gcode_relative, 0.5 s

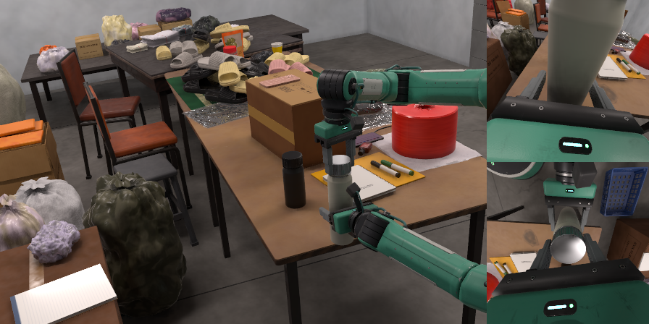R 480 -423 279, 0 0 -100, 97 24 0, 57. L 479 -442 145, 0 -98 -22, -100 0 0, 78. Camera 986 672 870, -21 -88 -42, -95 28 -11

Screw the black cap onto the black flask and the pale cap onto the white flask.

T1 G91 G1 X-0.1 Y-0.1 Z0.0 A0.0 B0.0 C0.0 S47.3
T2 G91 G1 X0.1 Y-0.3 Z-0.4 A0.1 B0.1 C-0.1 S60.6
